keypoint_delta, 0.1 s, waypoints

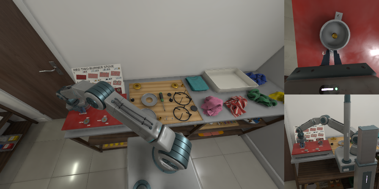R -469 667 371, 0 100 -1, 92 1 38, 13. Base. Camera 758, 0 78 63, 100 0 0

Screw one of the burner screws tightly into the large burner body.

R501500501505500491496500507 B500500500
